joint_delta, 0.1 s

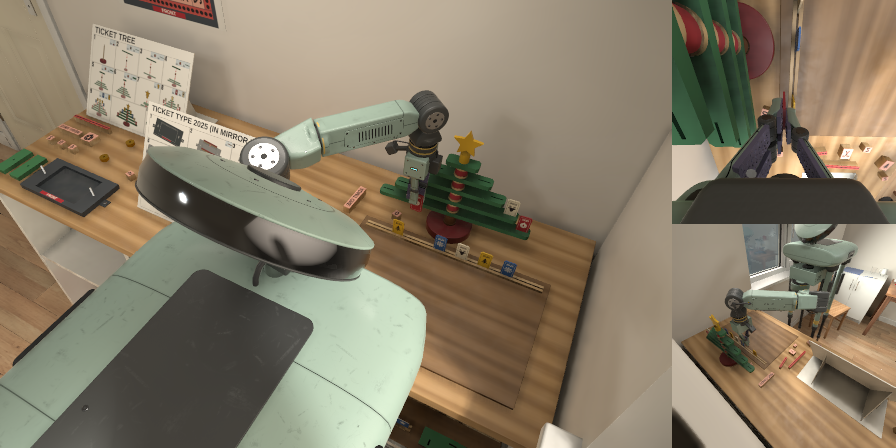R joints -52 112 84 95 67 94 -136, 736 13 144, -1 0 -100, -100 -3 1, 2. Torso joints 577. Base. Camera -133 -242 986, 60 33 -73, 48 -88 0

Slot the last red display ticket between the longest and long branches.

R478498504441507519573498 B500500500
